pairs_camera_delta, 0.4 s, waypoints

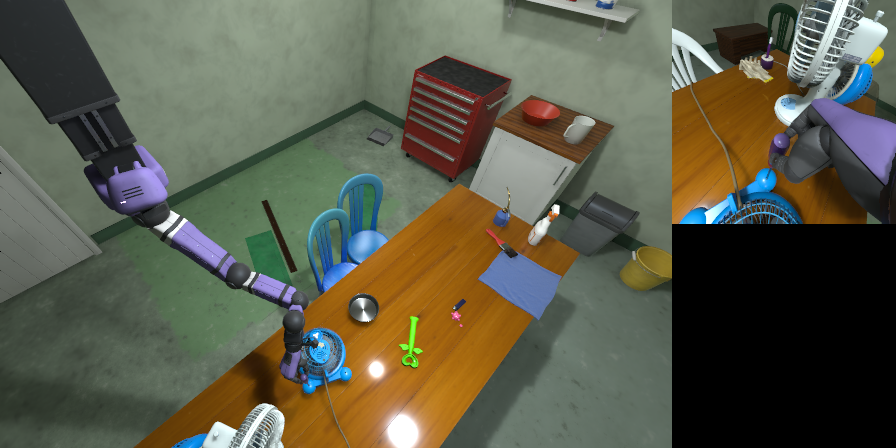R -121 563 1168, 37 70 61, -55 70 -46, 2, tips 16 31 121, 16 63 122, 7 32 70, -8 28 65, -17 31 56. Base. Camera 2238, 0 -65 -76

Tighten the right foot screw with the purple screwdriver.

position x=+2 y=-8 z=-9 rotation rx=-0.5 ry=-9.6 rz=-12.7 grip=-2 thumb thumb_x=+4 thumb_y=+38 thumb_z=-22 index index_x=+8 index_y=-40 index_z=-20 middle middle_x=+0 middle_y=-1 middle_z=+0 ring ring_x=+0 ring_y=+0 ring_z=-1 little little_x=+0 little_y=+0 little_z=+1 | base forward=+0 left=+0 turn_left=+0.0
